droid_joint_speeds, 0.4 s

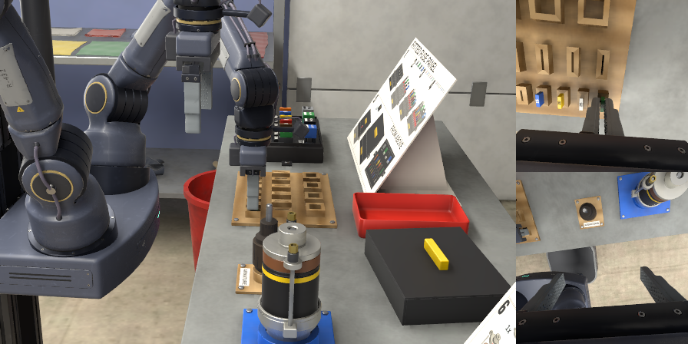R joints -8 -8 -6 88 -21 99 -1, 325 -330 291, 0 0 -100, 0 -100 0, 110. L joints -33 43 11 97 -27 58 63, 386 -62 38, 0 0 -100, 5 -100 0, 6. Torso joints 452. Base. Camera 477 -1353 596, -6 93 -36, 100 7 2

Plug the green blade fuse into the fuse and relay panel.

[0.00, 0.00, 0.00, 0.00, 0.00, 0.00, 0.00, 0.00, -0.01, -0.02, 0.01, -0.02, 0.01, 0.04, -0.01, 1.00, 0.000, 0.000, 0.000, 0.000]
